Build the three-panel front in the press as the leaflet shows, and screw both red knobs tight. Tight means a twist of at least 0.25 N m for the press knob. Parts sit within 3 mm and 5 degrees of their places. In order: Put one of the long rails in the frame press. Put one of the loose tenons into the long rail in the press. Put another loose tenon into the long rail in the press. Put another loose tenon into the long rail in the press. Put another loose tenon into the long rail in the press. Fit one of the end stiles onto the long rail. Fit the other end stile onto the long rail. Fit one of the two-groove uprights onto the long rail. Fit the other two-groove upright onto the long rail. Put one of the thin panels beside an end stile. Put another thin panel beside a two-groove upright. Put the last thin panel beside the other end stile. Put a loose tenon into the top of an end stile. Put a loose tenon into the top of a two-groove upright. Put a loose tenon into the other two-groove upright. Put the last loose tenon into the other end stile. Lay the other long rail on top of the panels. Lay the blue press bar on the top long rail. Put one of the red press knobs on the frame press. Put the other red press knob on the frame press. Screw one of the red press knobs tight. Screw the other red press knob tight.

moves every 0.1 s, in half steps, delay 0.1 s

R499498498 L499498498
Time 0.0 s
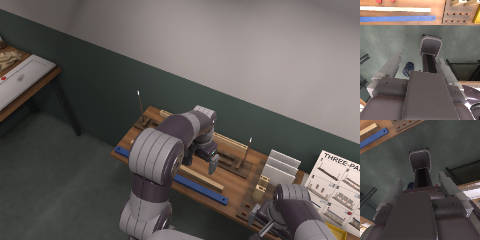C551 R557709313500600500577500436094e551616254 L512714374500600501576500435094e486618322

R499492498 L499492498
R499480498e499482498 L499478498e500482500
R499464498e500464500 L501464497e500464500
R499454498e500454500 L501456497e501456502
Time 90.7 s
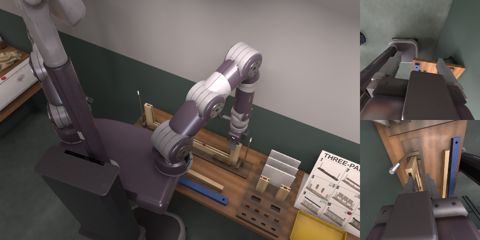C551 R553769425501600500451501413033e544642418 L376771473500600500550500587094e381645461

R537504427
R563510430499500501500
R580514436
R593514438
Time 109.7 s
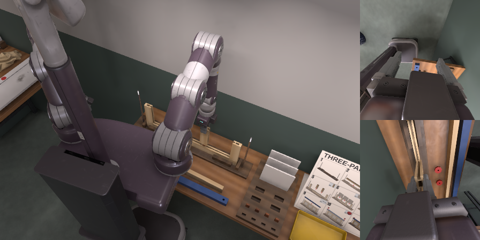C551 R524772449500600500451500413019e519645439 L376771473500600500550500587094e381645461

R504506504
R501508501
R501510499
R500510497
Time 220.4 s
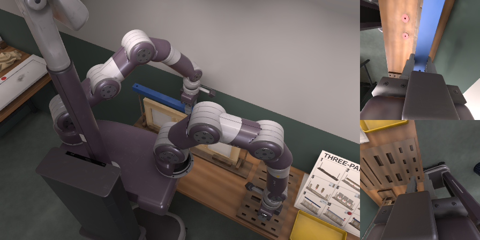C551 R575785355500600500450500413021e553661360 L508749462498600501550500586030e463644439

L499508499
L499508499
L497506497
L496502498
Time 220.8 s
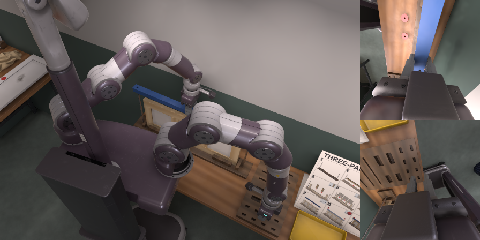C551 R575785355500600500450500413021e553661360 L508752462498600501550500586030e464646439

hold
hold
L497498500
L499506499
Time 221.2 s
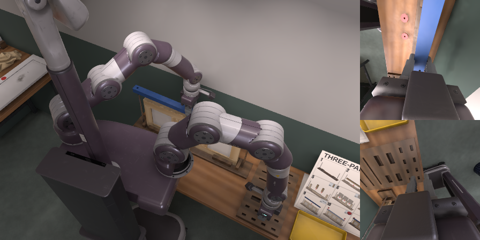C551 R575785355500600500450500413021e553661360 L508752462498600501550500586030e464646439

L497514497
L496518498
L497518500
L497518500
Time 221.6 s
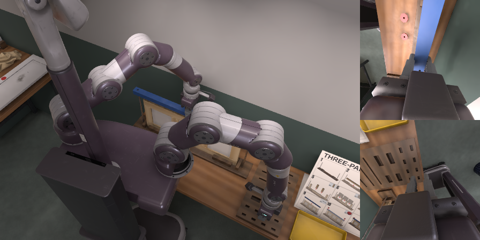C551 R575785355500600500450500413021e553661360 L508756462498600501550500586030e465648440

L497518497
L496518498
L497514500
L497506500
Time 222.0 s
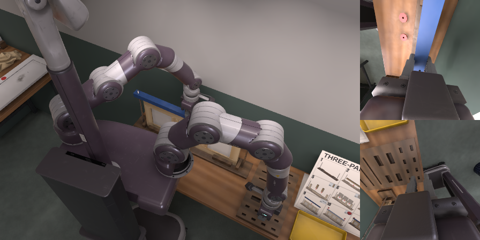C551 R575785355500600500450500413021e553661360 L508761462498600501550500587030e467651440

L497502497
hold
hold
L499502499499500499500
L499504499497500497514
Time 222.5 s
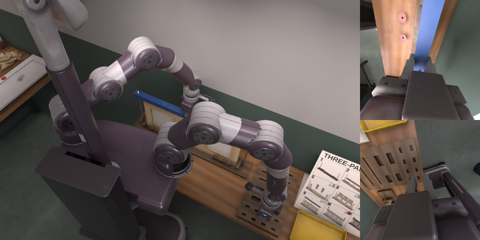C551 R575785355500600500450500413021e553661360 L508761462499600501550500587030e467652440

L497504497497500497513
hold
hold
L497494500
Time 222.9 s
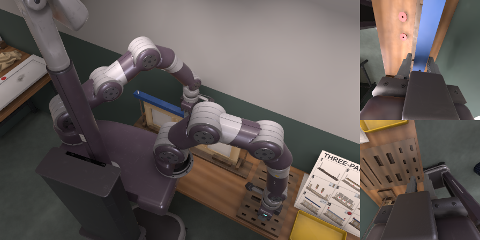C551 R575785355500600500450500413021e553661360 L508761462500600500550500586043e467652441

L497478500
L496462498
L489456488500502500500
L479462476500504500517
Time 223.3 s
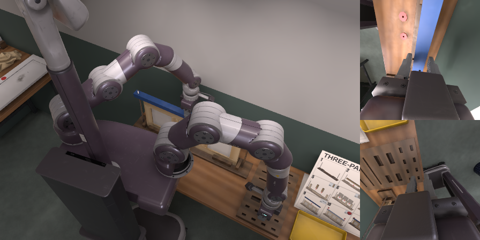C551 R575785355500600500450500413021e553661360 L508757462500600500550500586043e466649440

L460474458500510500500
L442490442500514500500
L431508435499518501500
L431526441499520501500
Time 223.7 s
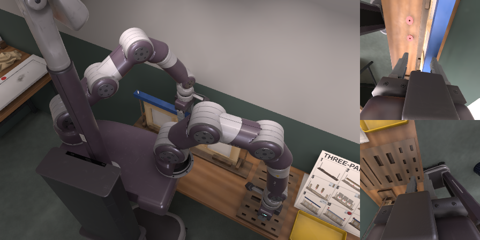C551 R575785355500600500450500413021e553661360 L501752454501600500556499583060e462640436

L438556464499522501500
L448584487499522501500
L456604505500524500500
L461612513500524500500
